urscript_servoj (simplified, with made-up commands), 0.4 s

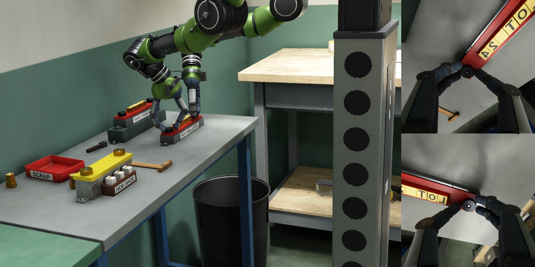R joints -5 5 73 37 -92 68, 450 -125 51, 1 -1 -100, 39 -92 1, 25, tips 0 -22 145, 12 20 146, -12 21 146. L joints -18 13 62 31 -101 50, 449 47 52, 1 0 -100, -83 -56 -1, 23, tips 0 21 144, 12 -19 146, -12 -21 147. Torso joints 833. Base. Camera -350 1432 519, 43 -85 -30, -90 -43 -6
right: servoj([-0.0817, 0.0811, 1.2795, 0.6488, -1.6002, 1.1858])
right: rq_move(204)
right: set_thumb([0.000, -0.022, 0.145])
right: set_index([0.012, 0.020, 0.146])
right: set_middle([-0.012, 0.021, 0.146])
left: servoj([-0.3080, 0.2312, 1.0891, 0.5326, -1.7639, 0.8793])
left: rq_move(208)
left: set_thumb([0.000, 0.021, 0.144])
left: set_index([0.012, -0.019, 0.146])
left: set_middle([-0.012, -0.021, 0.147])
set_torso([0.833])
set_base([0.000, 0.000, 0.0000])

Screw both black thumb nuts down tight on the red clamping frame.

right: servoj([-0.1694, 0.2160, 1.1041, 0.3205, -1.9412, 0.4969])
right: rq_move(222)
right: set_thumb([0.000, -0.018, 0.145])
right: set_index([0.012, 0.016, 0.146])
right: set_middle([-0.012, 0.015, 0.146])
left: servoj([-0.2704, 0.0719, 1.2930, 0.7147, -1.3407, 1.5132])
left: rq_move(221)
left: set_thumb([0.000, 0.017, 0.145])
left: set_index([0.012, -0.015, 0.146])
left: set_middle([-0.012, -0.020, 0.147])
set_base([0.000, 0.000, 0.0001])
